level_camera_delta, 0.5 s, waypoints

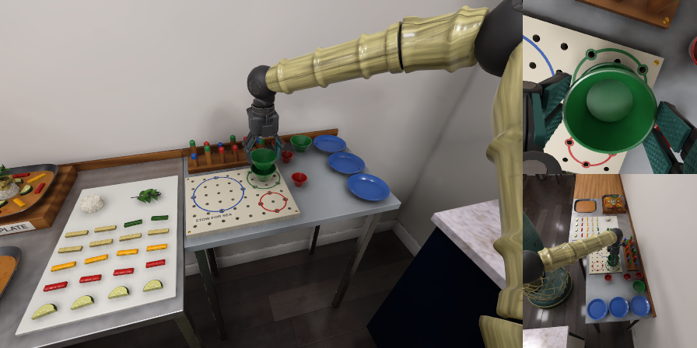R 6 451 655, 1 100 0, 97 0 24, 85. Base. Head -4 39. Camera 547, 0 63 78, 100 0 0

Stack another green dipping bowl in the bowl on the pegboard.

R501528499500500500494 B500500500
